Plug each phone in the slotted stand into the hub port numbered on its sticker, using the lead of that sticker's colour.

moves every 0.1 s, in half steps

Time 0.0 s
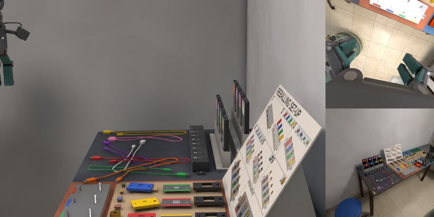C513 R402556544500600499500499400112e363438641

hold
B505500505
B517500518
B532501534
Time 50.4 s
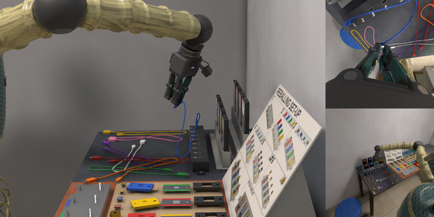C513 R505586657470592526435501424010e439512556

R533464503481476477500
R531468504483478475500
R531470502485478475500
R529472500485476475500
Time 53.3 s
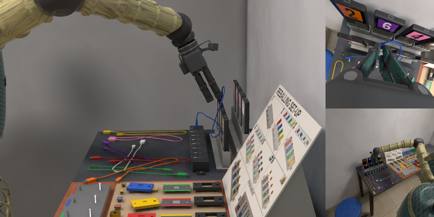C513 R534585654545589499498500400010e439502561

R498512500
R498518500
R500524500
R500530500501500504500
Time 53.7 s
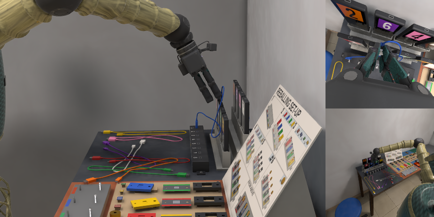C513 R533585655547588499498500400010e439502560

R500536500
R502542498e511518504
R501548496e513520505
Re512516508
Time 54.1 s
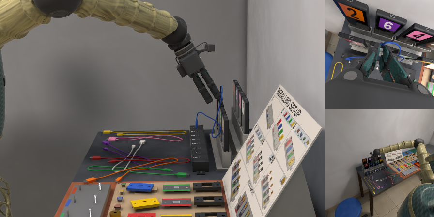C513 R533586655549587500498501400010e439503560

R503544495
R507528494
R509514494
R507512494
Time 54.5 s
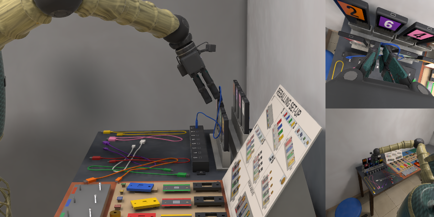C513 R533586655546589500498501400010e439503560

R505512497
hold
hold
R504504497
R504496497
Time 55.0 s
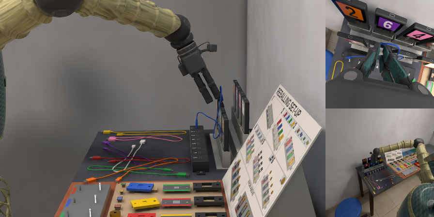C513 R533586654545589500498501400010e439503560

R502492498
hold
R498494502
hold
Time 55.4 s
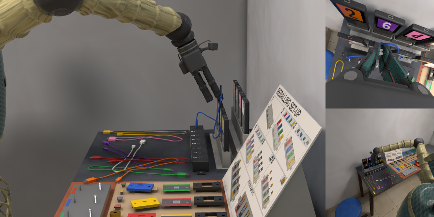C513 R533585654545590499498500400010e439502561

hold
hold
hold
R499500504
R499500506
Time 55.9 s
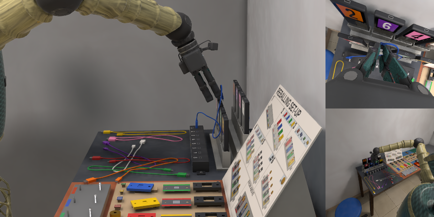C513 R533585655545589499498501400010e439502561

R499502504
R500506502
R500508500e504510499
R500510500
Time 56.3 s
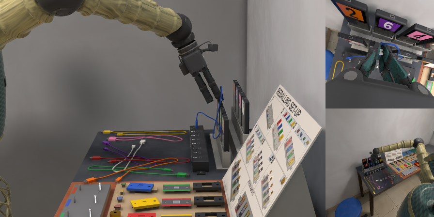C513 R534586655545589499498500400010e439503561

R498512500
R498514502
R498514502
R498522502
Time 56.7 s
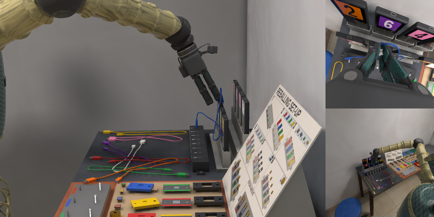C513 R533588655546589499497500400010e440503561

R500528502
R500534500
R500534500
R500532500
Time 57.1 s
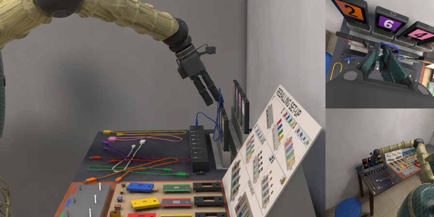C513 R533588655548588499497501400010e439503561

R502514502
R504500501
R504496501
hold
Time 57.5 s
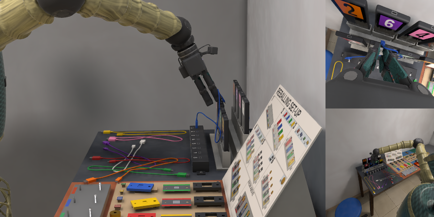C513 R533588655545590499498501400010e440503561

hold
hold
R500494502e502504498
R500488500500500502500
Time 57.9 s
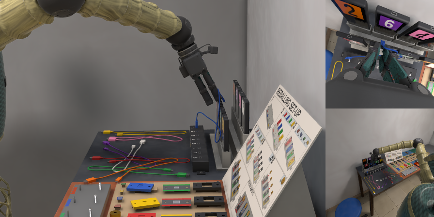C513 R534587655545590499498500400010e440503561

R500484500500500508500
R500482500499500516500
R500484502501500522500
R502488502501500526500
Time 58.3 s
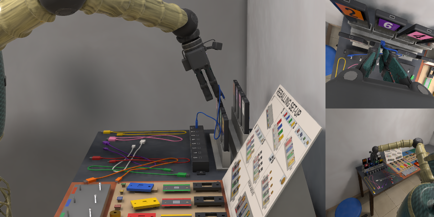C513 R534584655535594500498501400010e441502563

R502490500500500529500
R504492499499500527500e519506525
R502492502501500522500e519508523
R502494502500500518500e516506519
